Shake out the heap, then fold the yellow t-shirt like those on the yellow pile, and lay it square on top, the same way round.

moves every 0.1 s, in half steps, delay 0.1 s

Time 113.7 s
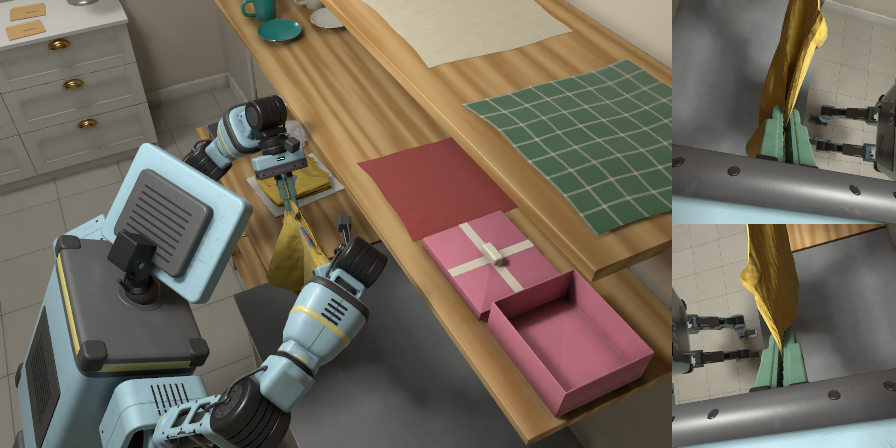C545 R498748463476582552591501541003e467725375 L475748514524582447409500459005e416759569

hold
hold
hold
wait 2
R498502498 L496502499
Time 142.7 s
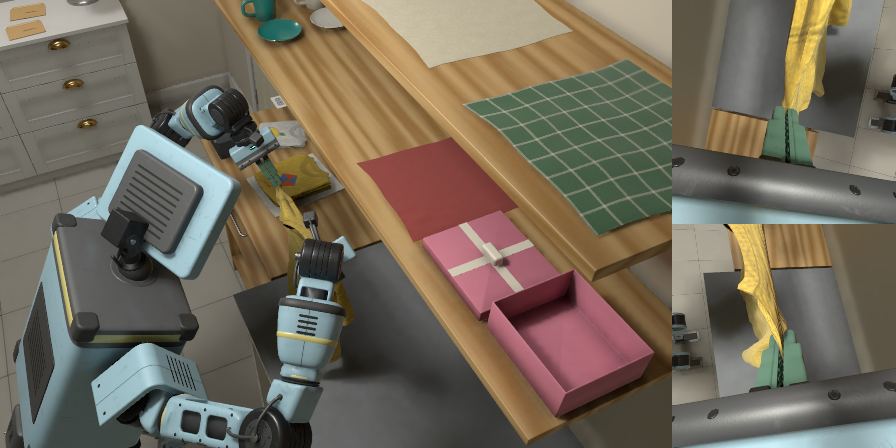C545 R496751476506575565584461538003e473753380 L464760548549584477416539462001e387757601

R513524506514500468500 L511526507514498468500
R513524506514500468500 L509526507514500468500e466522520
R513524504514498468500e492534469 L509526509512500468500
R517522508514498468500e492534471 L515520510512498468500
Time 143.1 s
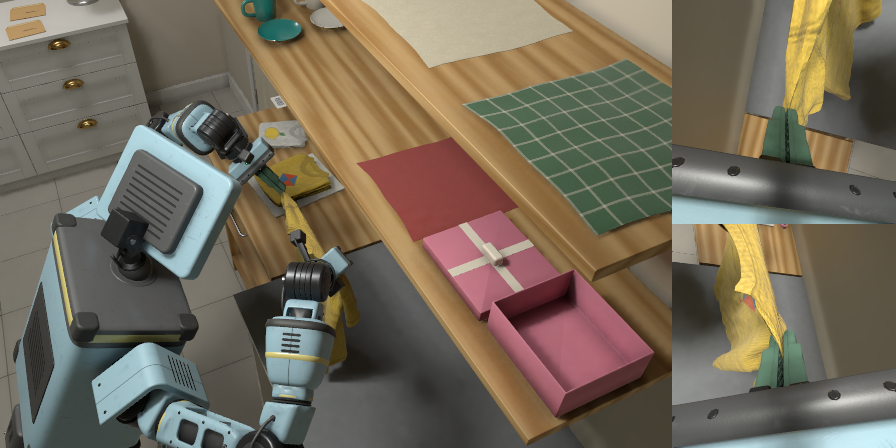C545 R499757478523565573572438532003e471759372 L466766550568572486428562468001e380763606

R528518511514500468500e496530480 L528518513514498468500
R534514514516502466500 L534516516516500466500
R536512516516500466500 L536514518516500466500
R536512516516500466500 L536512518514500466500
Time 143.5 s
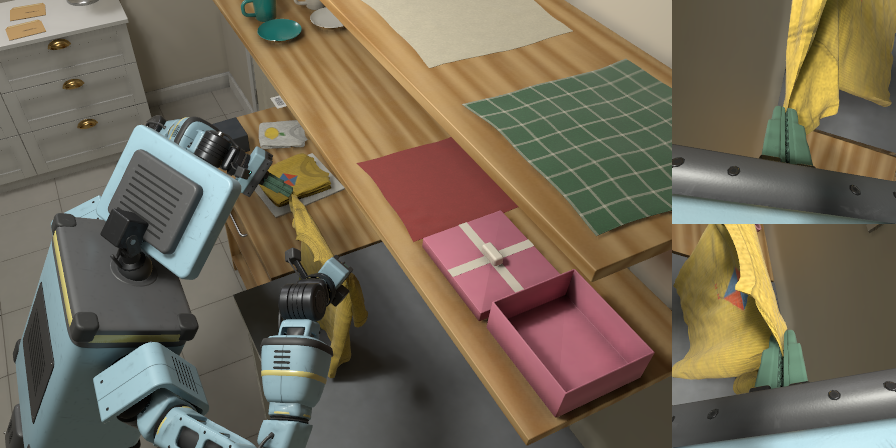C545 R504761480536549579554420525003e470765367 L471770552584554493446580475001e376769609

R536512514516500466500 L536510518514500466500
R534510514516500466500 L534510516516500466500
R534512514516502466500 L534512516516498466500
R534512514516502466500 L534512518514498464500
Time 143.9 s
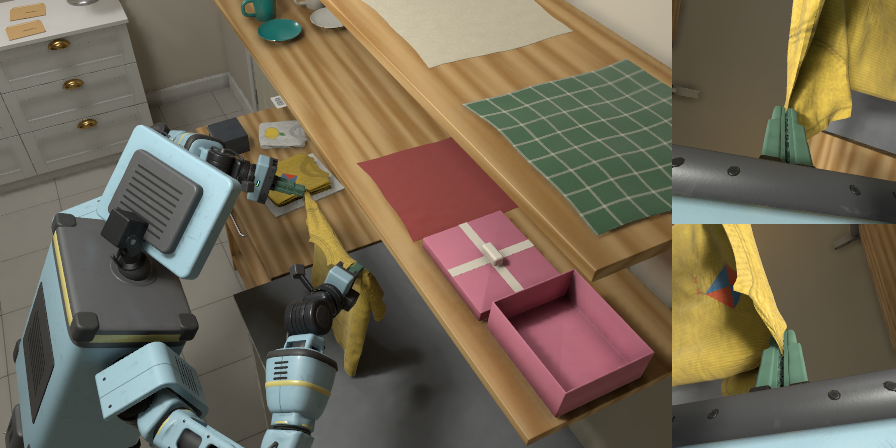C545 R512763483546529584532406515003e470770365 L479772556595532497467593486001e374776610

R534512514516500466500 L534510516514500464500
R540508517511500472500 L539506519513500472500e508530497
R553504524 L553502524
R564498526 L562500529
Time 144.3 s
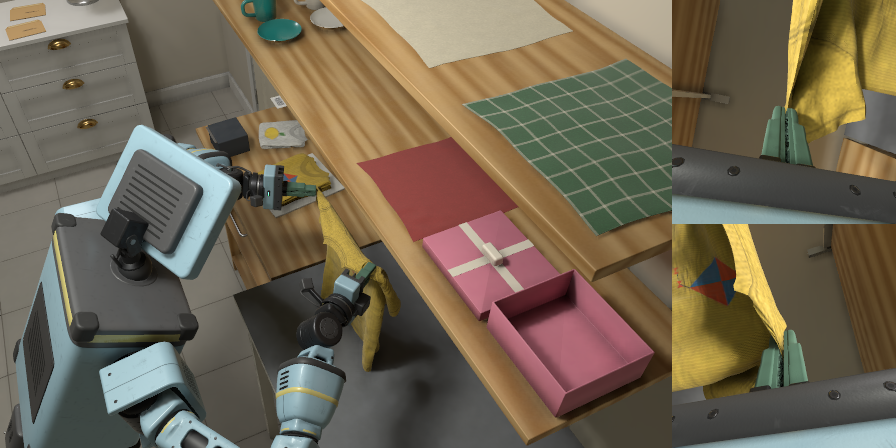C545 R519766487550509586509401504003e472777367 L486775559600510499490599496001e375785610

R568500528502500500500 L566500530
R568498528 L566498530
R566500528 L566498530
R564498528 L564500530500500498500
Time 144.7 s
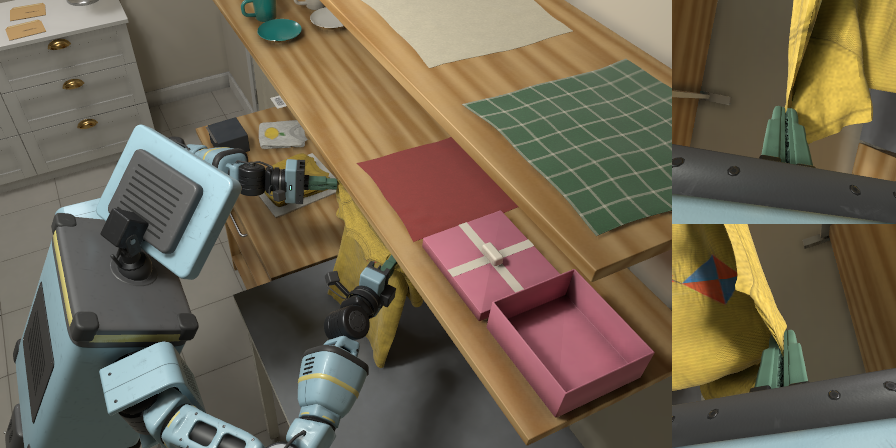C545 R533766493550507586508400503003e477775375 L500775566600509500491600496001e382785608

R566500528 L564500530
R559500525e516474546 L558500525
R545500521e511480537 L545498521
R536498514e508478531 L534498516e521488489
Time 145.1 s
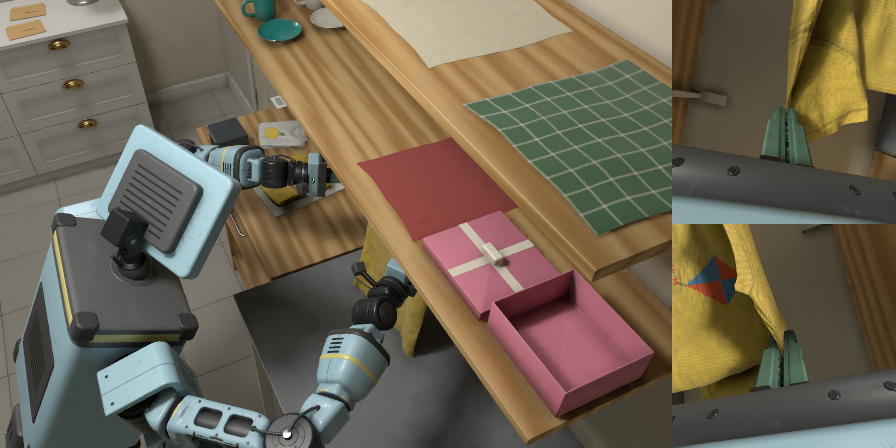C545 R547766500550507586508400503003e481769385 L514775572600508499492600497001e390785604

R532498512e506478532 L532498514
R536496516e510498533 L536496516e511494495
R545500519e519536542 L543502519e528492482
R553502520e522552548 L549500522
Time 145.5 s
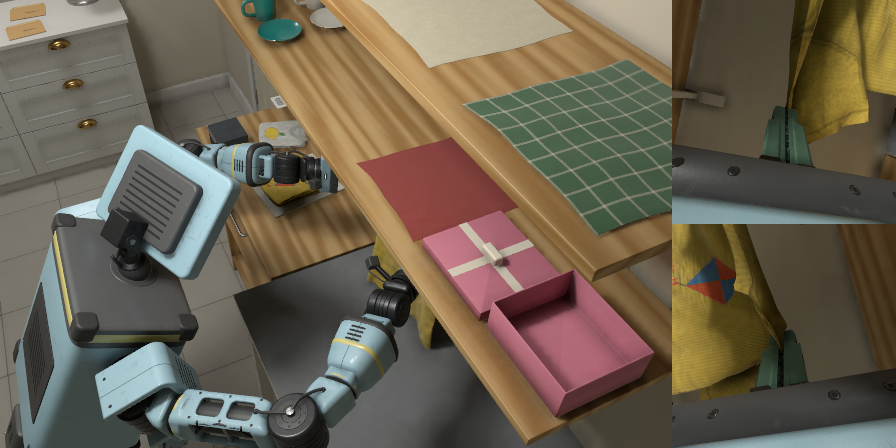C545 R554766503550507586508400503003e483766392 L522775575600508499492600497001e395783602

R559502521e522550562 L555500523
R561500525 L560502527
R543500519 L543498519
L515498508
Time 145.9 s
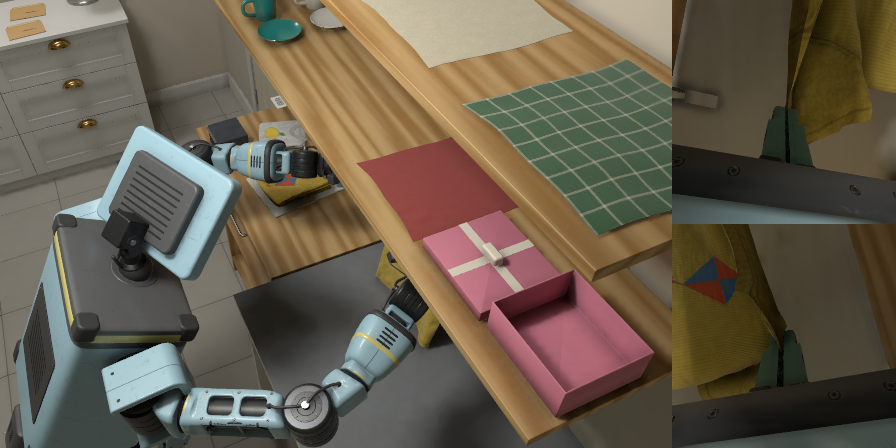C545 R565766507550507586508400503003e487777406 L532775580600508499492600497001e403780596

hold
hold
R500500500 L500500500
hold
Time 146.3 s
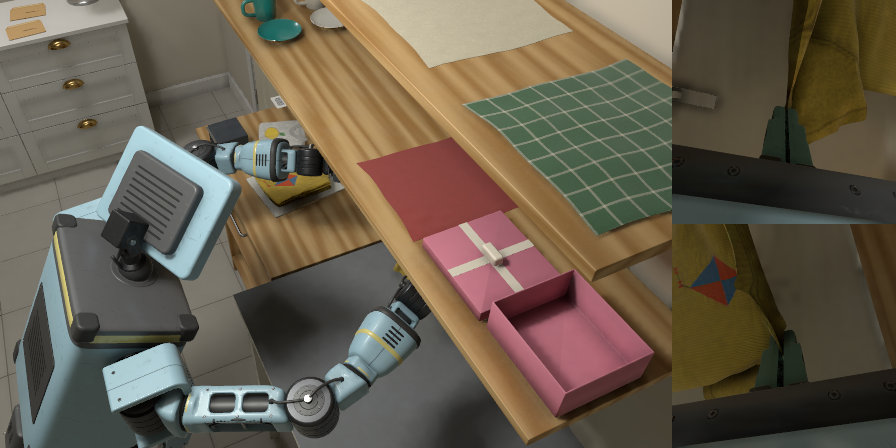C545 R568766509550507586508400503003e487778408 L535775582600508499492600497001e405779595

R502502500 L502500502
R502502500 L504500501
R502502502
hold
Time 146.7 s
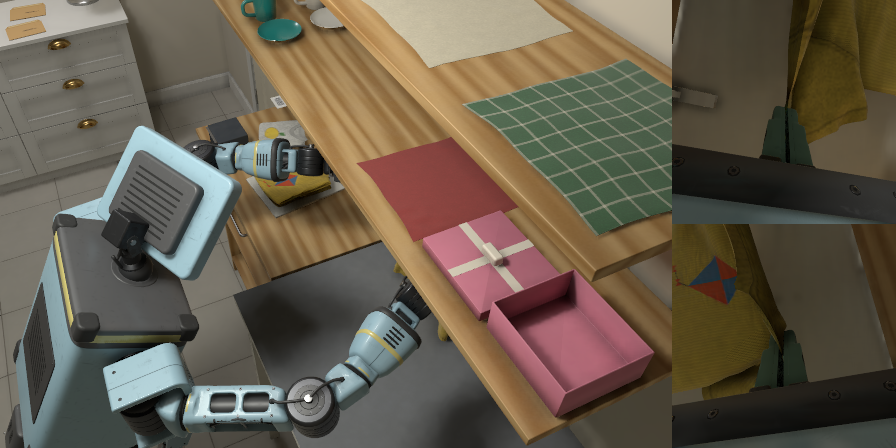C545 R569766509550507586508400503003e487778409 L536775582600508500492600497001e405779594

hold
hold
hold
hold
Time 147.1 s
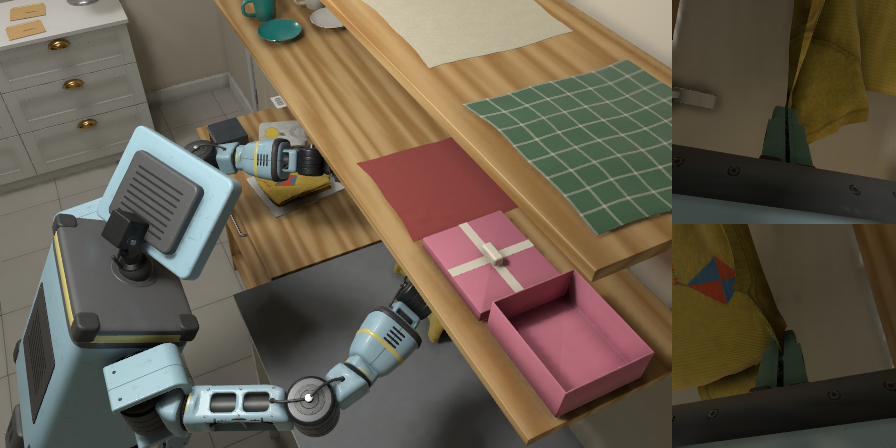C545 R569766510550507586508400503003e487778409 L536775582600508500492600497001e405779594

hold
hold
hold
hold
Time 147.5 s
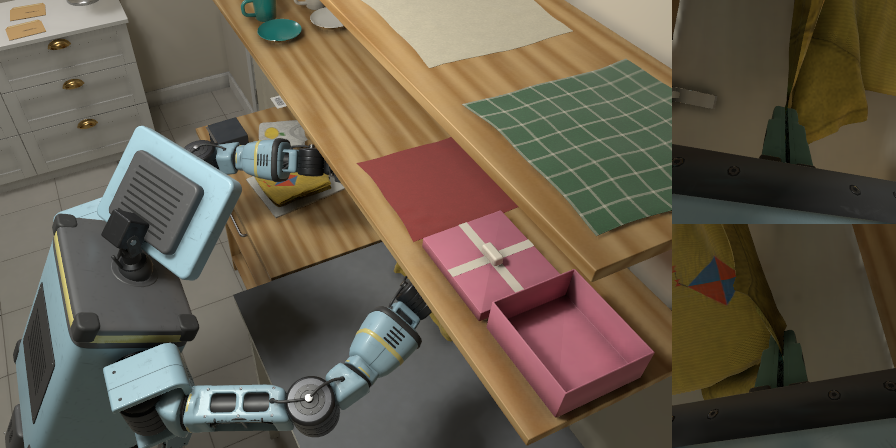C545 R569766510550507586508400503003e487778409 L536775582600508500492600497001e405779594

hold
hold
hold
hold
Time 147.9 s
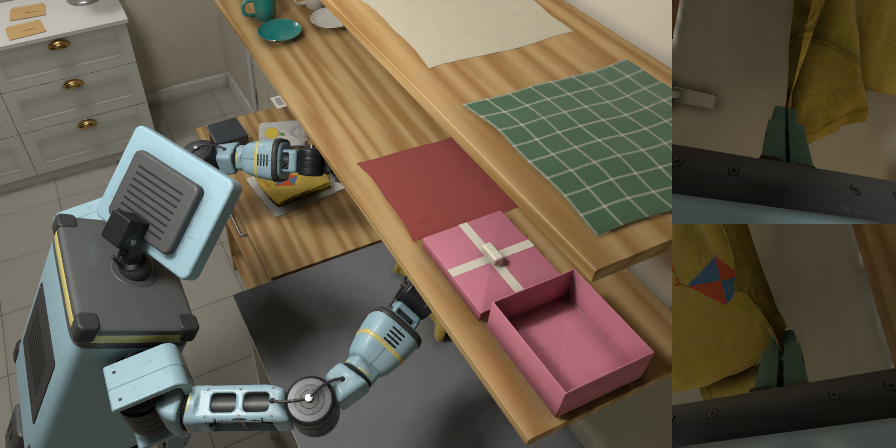C545 R569766510550507586508400503003e487778409 L536775582600508500492600497001e405779594

hold
hold
hold
hold
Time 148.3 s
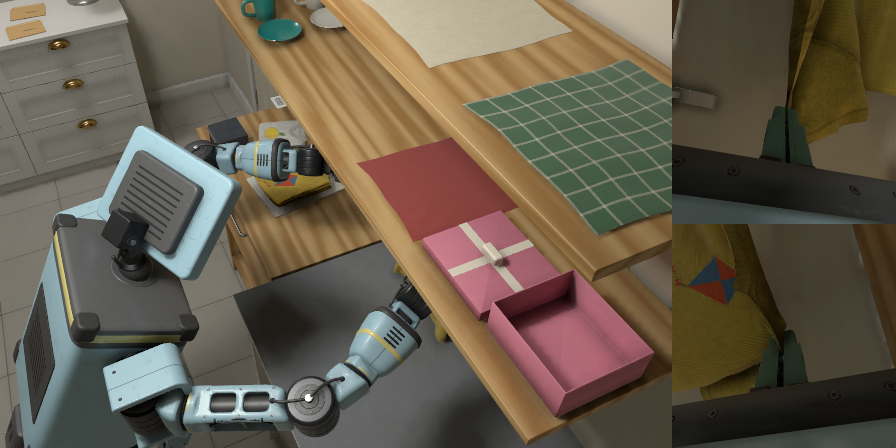C545 R569766509550507586508400503003e487778409 L536775582600508500492600497001e405779594

hold
hold
hold
hold
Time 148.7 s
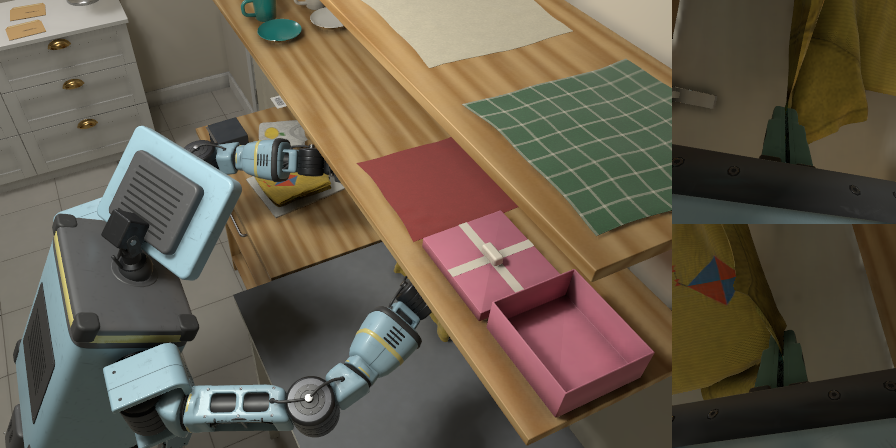C545 R569766509550507586508400503003e487778409 L536775582600508500492600497001e405779594

hold
hold
hold
R498502498 L498502498498500500500
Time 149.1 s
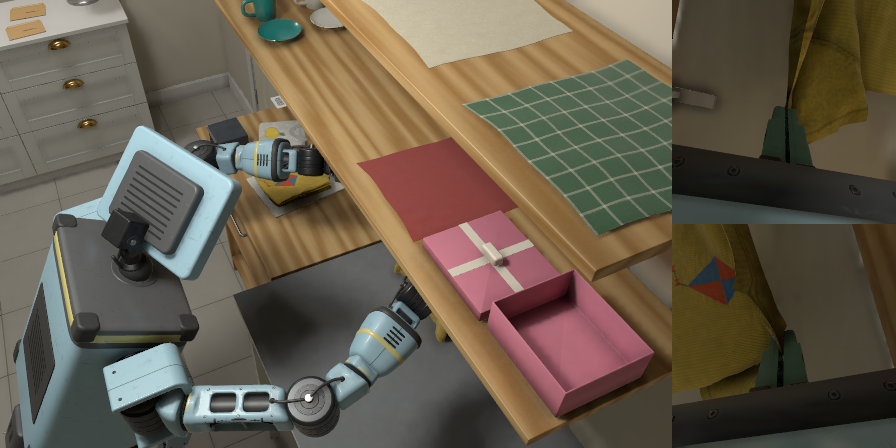C545 R569766509550507586508400503003e487778409 L536775582600508500492600497001e405779594

R481512492497500506500 L483514494495500507500
R464524484492500515500e490456453 L468528488494498515500
R455530479490500519500 L462532485492498519500
R455534479492500519500 L459534481492500519500
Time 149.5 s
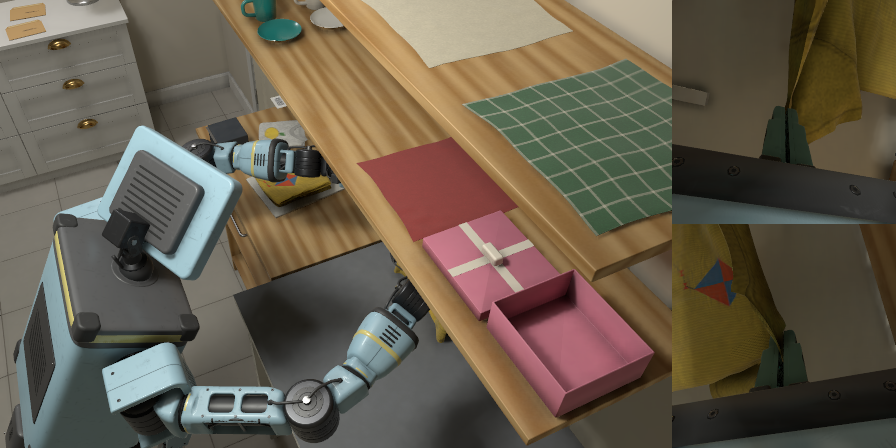C545 R567768509550510586511401505003e486774404 L534777581599511500489599494001e403778596

R457538481490500519500 L462536483492500519500
R455534481490500519500 L464534484492500519500
R451540480490498519500 L460538483490502519500
R451546478492498519500 L457542481490502519500e474492515
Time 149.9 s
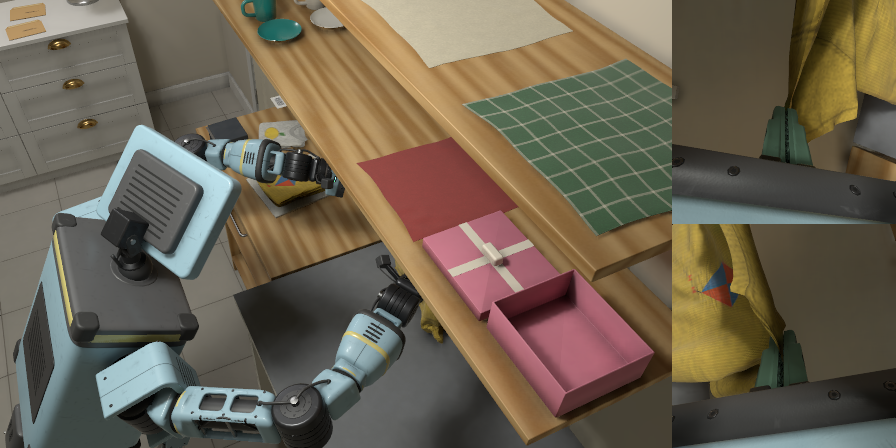C545 R556776503548524584527404512003e483764395 L525785577596527499473596487001e398777600

R451550480492500519500 L457546479492500519500e477492513
R451548480490500519500 L457546479492500519500
R451548478490500519500 L457546481492500519500
R449550478490500519500e489494475 L457546479490500519500
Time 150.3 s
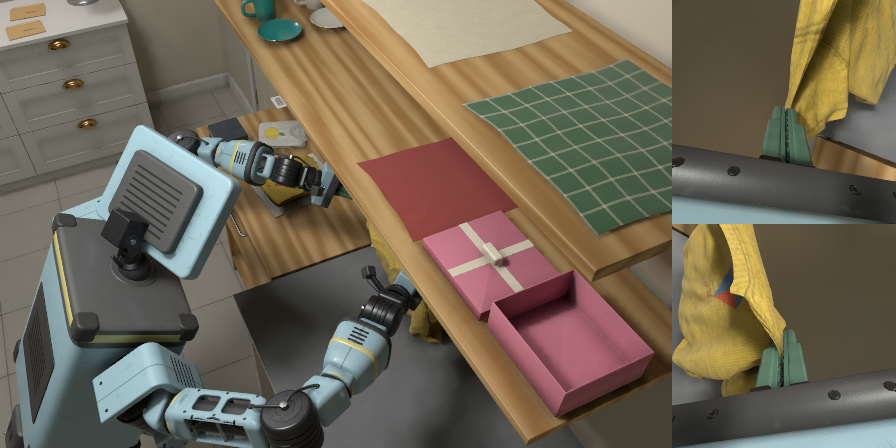C545 R545787499544536583540410518003e479759389 L515795573592540497460590481001e393776603

R451548480490500519500e489498475 L457544479490500519500
R451550478490498519500e489498477 L455546479492500519500
R449550478492498519500e489498479 L455546479493502521500
R449546478492500519500e490494483 L455544479491502521500
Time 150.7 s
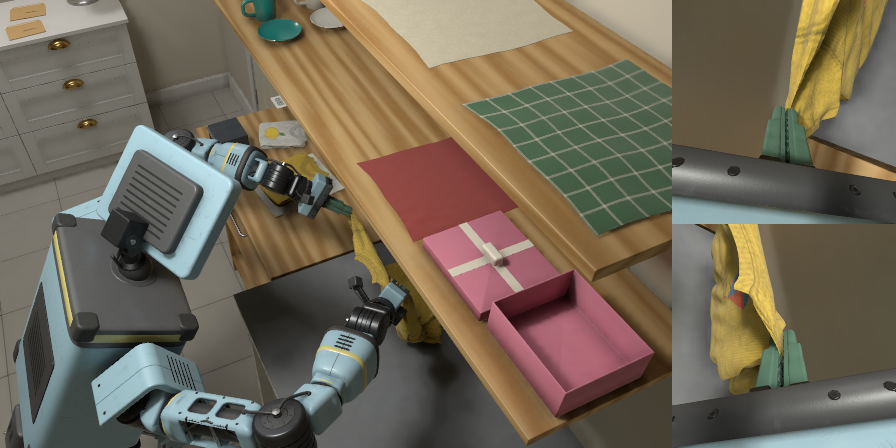C545 R535797494537547580552418524003e477757383 L506805568585552494448582475001e389777605

R449548480491500521500e490492485 L457544479490500519500
R449548480490500519500 L455544481492500519500
R449550478490500519500 L455544479492500519500
R451546476490500517500 L453544478494500519500
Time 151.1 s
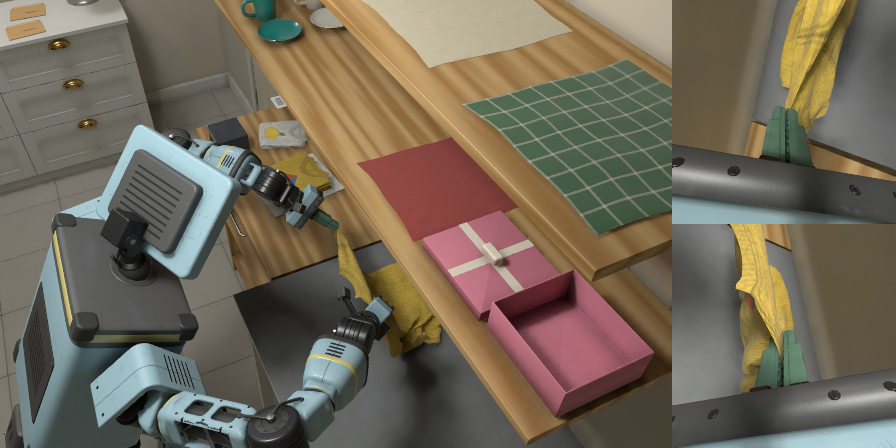C545 R524808489530557576563428529003e474756380 L496814564577563489437572470001e386777606

R449548476490500517500 L451544478494500519500
R449546478490502515500 L451542480494498519500
R449546478490502515500e495502491 L453542480494498517500
R449546478490502517500e497506492 L453542478494500517500
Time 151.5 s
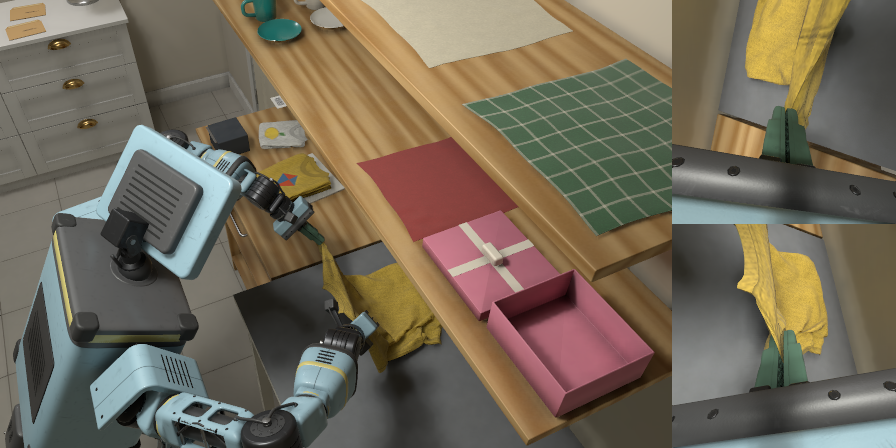C545 R513818483523566572572439533003e473754377 L486823559568572487428561467001e383779607

R449548476490500517500 L453544478494500519500
R449546478490500515500 L451542478494500519500
R449546478490502515500 L451542480494500519500e496502500
R449544478490502517500 L453540480494498517500
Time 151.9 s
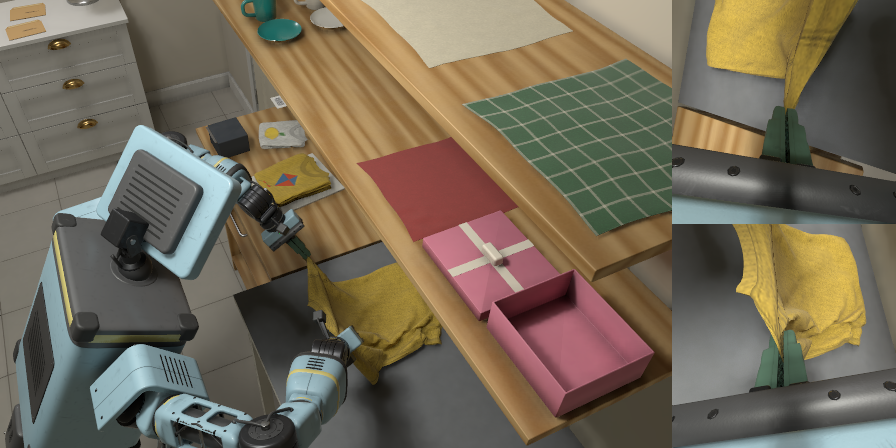C545 R502828478516573566579450536003e472755375 L475833554558580484421550464001e381782608

R451536478492500515500 L455530479494498515500
R453530480492500513500 L455524479496500515500
R453524480491500509500e495502493 L455520481497500512500
R453524480493500509500e495504491 L455520481497500512500
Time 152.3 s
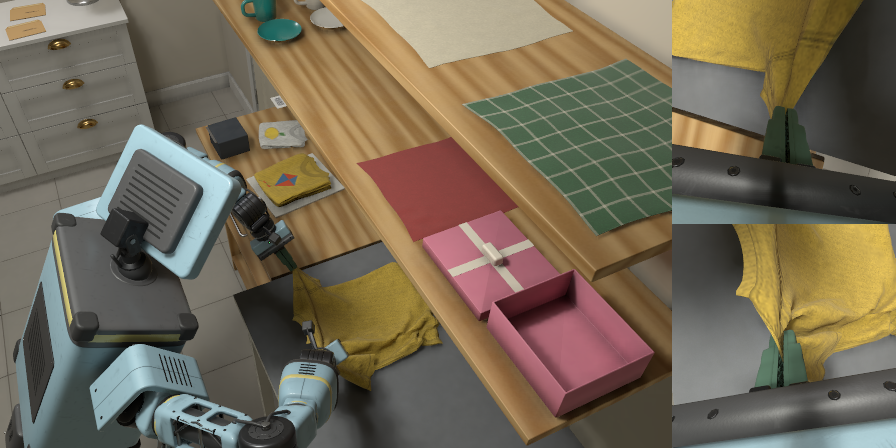C545 R491836474508579561584461538003e471755375 L466839549549585481417539461001e379782609

R455524479493502511500e497508490 L455518481497500512500
R455522481493502511500e499514488 L457518479495500511500
R455524479493500511500 L457520479495500511500
R457524481493500509500 L460520483497500510500
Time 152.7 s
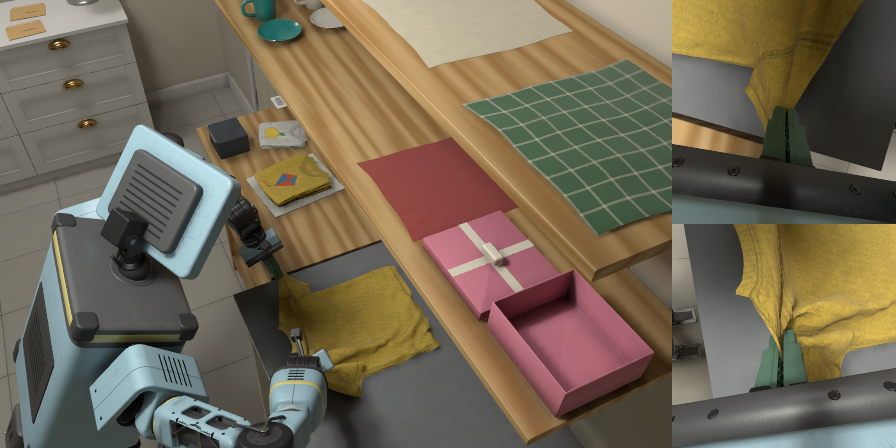C545 R481841469503582557587470539003e470756372 L456844545542588478414531460001e377784610

R476524489 L477520491499500508500
R494526499498500502500 L496522499
R504528503 L506524501
R506528503 L506524503
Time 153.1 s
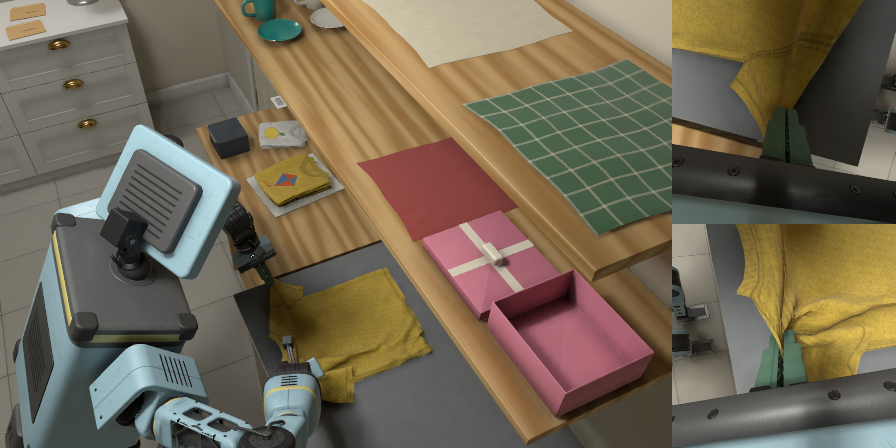C545 R476846467500584554588474540003e471758372 L451848543537590477412526459001e377785610

R506528501 L506524503
R506528501 L506522503e508504497
R504528503 L506522503
R504524503 L506520501
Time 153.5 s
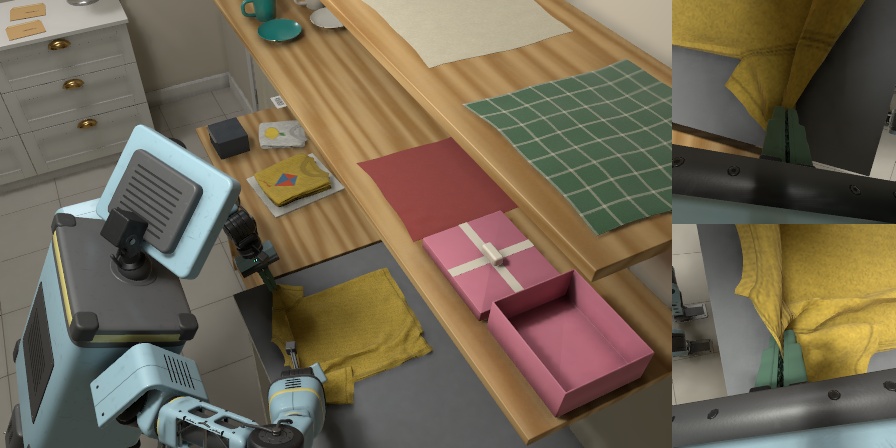C545 R477853467499584554588475540003e474761375 L452853543537590477412526460001e378788609

R504514501 L504514501
hold
hold
hold
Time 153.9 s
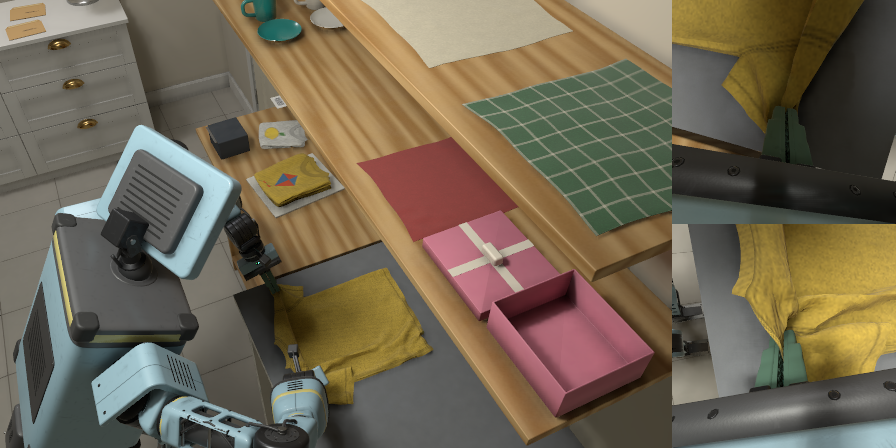C545 R478856468499584554588474540003e475763376 L453856544537590477412526460001e379789609

hold
R500502500500500500522 L500500500500500500524
hold
hold
hold
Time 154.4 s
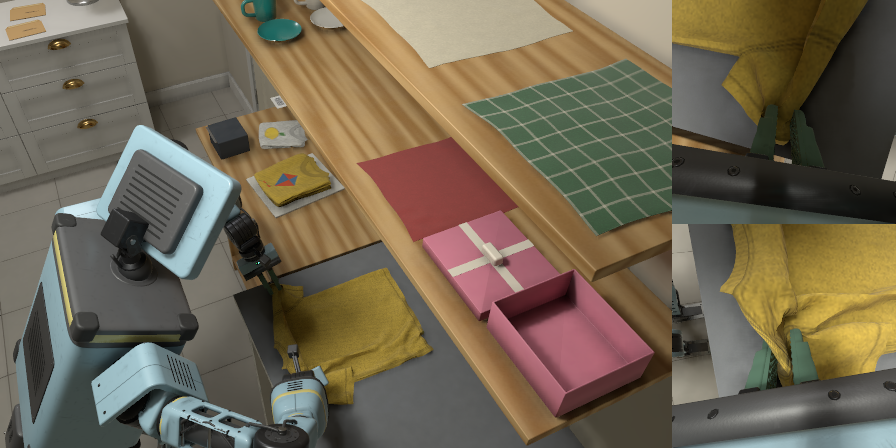C545 R478856468500584554588474540023e475763376 L453856544537590477412526460023e379789609

hold
hold
hold
hold
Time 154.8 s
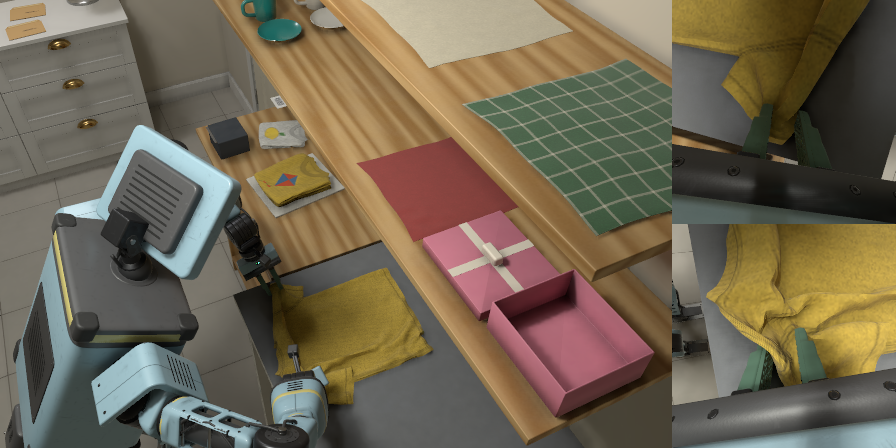C545 R478856468500584554588474540025e475763376 L453856544537590477412526460025e379789609

L498498498
hold
hold
hold
R500480486500500500503 L493478507500500500503
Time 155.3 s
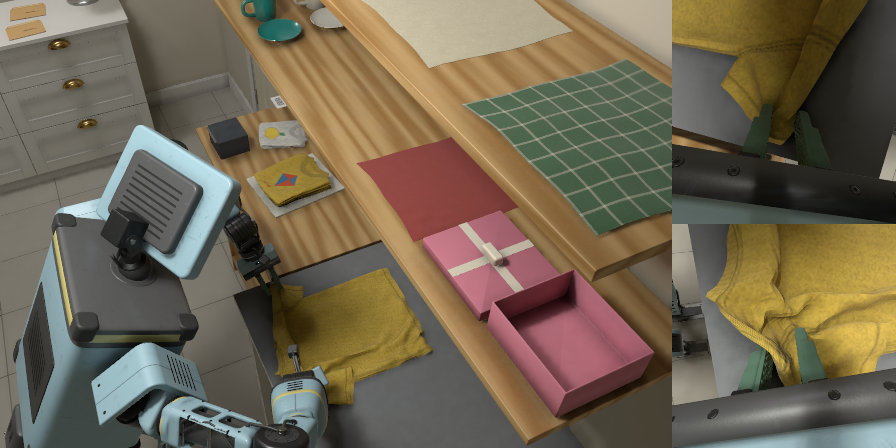C545 R478856468500584554588474540025e475763376 L453856544537590477412526460025e379789609

R501458472500500500505 L483458512500500500505
R500448468e463474458 L477446513
R500454470500500500503 L477450513500498502503
R511460476499500504500 L490458519499488506500
